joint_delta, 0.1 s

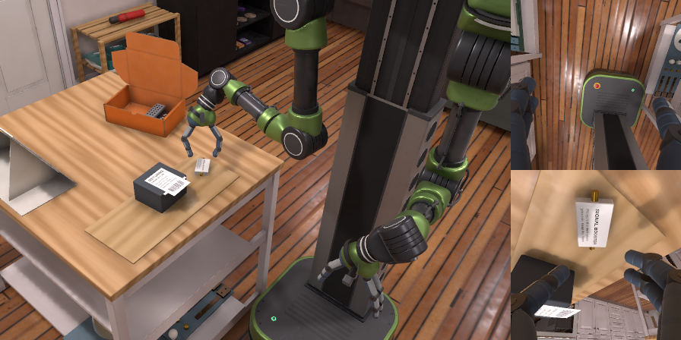R joints 98 -16 117 45 -90 141, 162 -476 85, 30 30 -90, -71 71 0, 62, tips 0 -39 146, 12 40 147, -12 40 147. L joints 5 -15 126 42 -105 99, 365 174 118, 5 0 -100, 4 -100 0, 126, tips 0 75 145, 12 -74 147, -12 -74 147. Torso joints 668. Base. Camera 1098 394 1051, -64 -45 -63, -61 79 6

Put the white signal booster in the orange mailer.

R530492510494524525503t500498500i500499500m500502500 Lt500500500i500500500m500500500 B500500500
